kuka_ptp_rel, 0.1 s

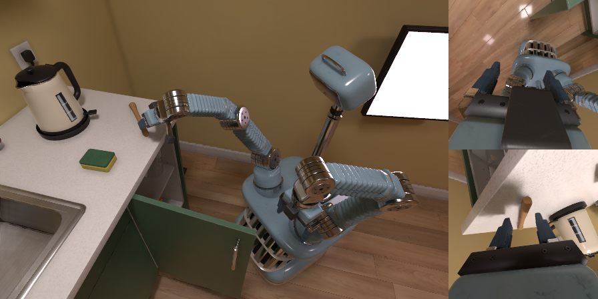R joints -17 27 13 40 -76 106 78, 550 -339 961, 28 -67 -69, 96 20 20, 49. L joints 2 -7 30 84 -15 110 23, 321 203 878, 0 0 -100, 0 -100 0, 94. Torso joints 191. Camera 690 388 1555, -37 -58 -72, -85 52 2

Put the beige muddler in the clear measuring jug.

R: PTP_REL {A1 0.73, A2 -0.14, A3 -0.06, A4 1.49, A5 0.51, A6 -0.91, A7 1.15}
R: GRIP(43.1)
